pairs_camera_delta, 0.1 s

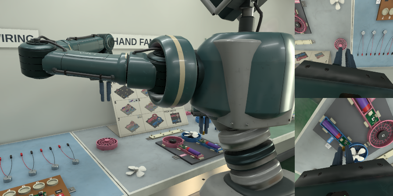R 248 145 1009, -1 98 21, -100 0 -6, 10. L -161 0 879, -1 98 22, -95 6 -30, 12. Base. Camera 417, 1 -98 -21

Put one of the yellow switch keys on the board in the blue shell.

R: position x=-5 y=+4 z=-2 rotation rx=+0.0 ry=-0.1 rz=+0.4 grip=-2 | L: position x=+0 y=+0 z=+0 | base forward=+0 left=+0 turn_left=+0.0
